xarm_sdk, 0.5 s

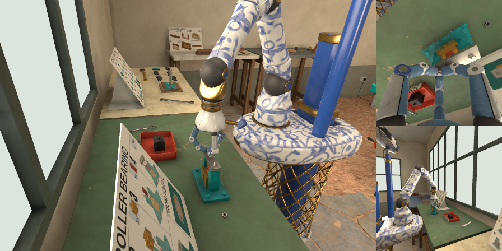R 418 232 104, 0 1 -100, 88 47 0, 8, tips 0 -12 132, 11 6 132, -11 6 132. Base. Camera 624 802 508, -21 -86 -46, -97 22 2
arm.set_servo_cartesian([417.7, 232.4, 103.8, 180.0, -0.7, 118.1])
arm.set_gripper_position(50)
arm.move_thumb(0.0, -12.1, 132.0)
arm.move_index(10.6, 6.2, 131.7)
arm.move_middle(-10.8, 6.1, 132.4)
base.move(0.0, 0.0, 0.0)

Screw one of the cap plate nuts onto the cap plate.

arm.set_servo_cartesian([417.6, 231.8, 103.9, 180.4, -0.3, 52.0])
arm.set_gripper_position(0)
arm.move_thumb(0.0, -7.8, 128.7)
arm.move_index(5.0, 2.7, 127.4)
arm.move_middle(-3.9, 1.4, 127.3)
base.move(0.1, 0.1, 0.0)
